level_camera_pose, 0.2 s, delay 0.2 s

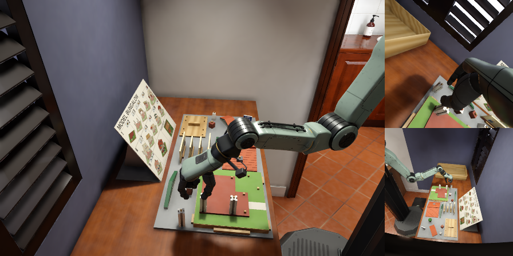R 1 658 581, -4 100 0, -100 -4 0, 21, tips 19 28 148, 20 84 150, 8 52 89, -13 48 80. Base. Camera 809, -1 57 82, 100 1 0
R500665395496600500400496500021t500500500i500500500m500500500r500500500 B500500500

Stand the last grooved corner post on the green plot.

R489670394496600500400496494021t500500501
